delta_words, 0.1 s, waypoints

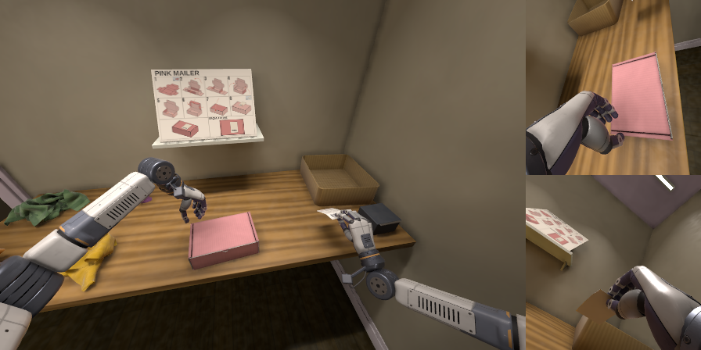R 281 485 453, -22 25 94, -6 -97 24, 0, tips 15 42 124, 21 53 125, 3 53 125, -12 50 121, -27 49 109. L -252 477 445, -18 97 -18, -67 -25 -70, 30, tips 15 -24 124, 21 -69 125, 4 -69 125, -12 -70 122, -28 -72 109. Base. Camera 1460, 0 55 83, 100 0 0

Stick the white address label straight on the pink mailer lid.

R left 105 down 2 near 10 cw 1t501514494i499491496m500495498r500500500l499501500 L near 1 open 1t500500499i500500500m500500501r500500500l500499500 B500500500
